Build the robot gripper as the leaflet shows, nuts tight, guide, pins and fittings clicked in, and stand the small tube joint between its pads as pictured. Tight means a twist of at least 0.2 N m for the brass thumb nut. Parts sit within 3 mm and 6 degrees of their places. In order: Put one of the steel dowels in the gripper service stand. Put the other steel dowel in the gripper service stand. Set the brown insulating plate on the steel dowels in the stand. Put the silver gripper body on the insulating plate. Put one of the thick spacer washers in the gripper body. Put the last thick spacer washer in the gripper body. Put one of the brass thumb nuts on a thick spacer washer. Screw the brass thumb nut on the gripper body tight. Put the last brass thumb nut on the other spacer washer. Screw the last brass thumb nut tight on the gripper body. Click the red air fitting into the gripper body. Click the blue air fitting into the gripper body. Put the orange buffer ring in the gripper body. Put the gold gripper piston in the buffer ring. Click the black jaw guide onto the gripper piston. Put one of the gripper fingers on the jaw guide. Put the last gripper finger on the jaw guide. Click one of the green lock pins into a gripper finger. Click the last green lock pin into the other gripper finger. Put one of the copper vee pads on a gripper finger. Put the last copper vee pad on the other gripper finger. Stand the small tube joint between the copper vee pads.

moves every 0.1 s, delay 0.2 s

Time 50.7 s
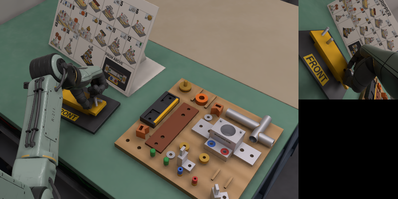C548 R450697430525597494525499597000t522543628i525567629m508553587r486549577e435652318

Rm500500496r500500497
R500503499m500500496r500501497
Rm500500496r500501497
R500501499
R500499499m500501498r500501498
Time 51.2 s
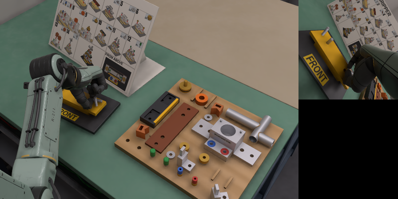C548 R450697430525597494525499597000t522543628i525567629m508553580r486549572e435652318

R500498499
R499497500r500501499
R492497503t500501500i500498500m500500501r500500501
R485499506m500499503
R481500507r500499502
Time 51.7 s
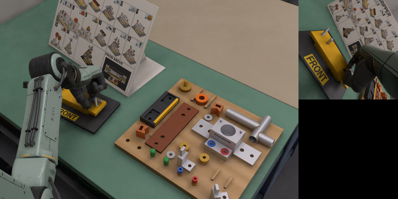C548 R449696430525597494525500597000t522543628i525567630m508554578r486551570e435652318

R481500507t500502499m500500503r500499502
R485501506
R490503504
R494503502
R498501500
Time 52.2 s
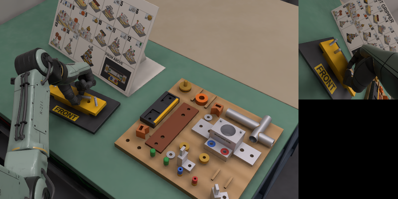C548 R440697434525597494525500597000t522543629i525567631m508553582r486549572e432651322

hold
hold
hold
Rt500501500i500499500
Rt500499500i500501500
hold
